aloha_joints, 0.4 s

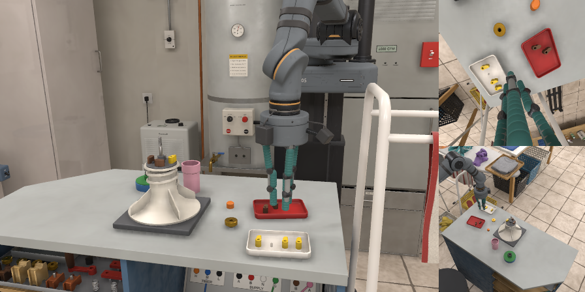R joints -28 45 58 92 -9 34 40, 585 -46 80, -1 0 -100, -91 -41 1, 24. Torso joints 884. Camera 1385 13 436, -93 -23 -28, -24 97 -2
[-0.492, 0.791, 1.017, 1.614, -0.160, 0.601, 0.704, 0.19, 0.884]

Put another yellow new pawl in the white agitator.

[-0.418, 0.640, 1.144, 1.349, -0.194, 0.749, 0.804, 0.19, 0.884]
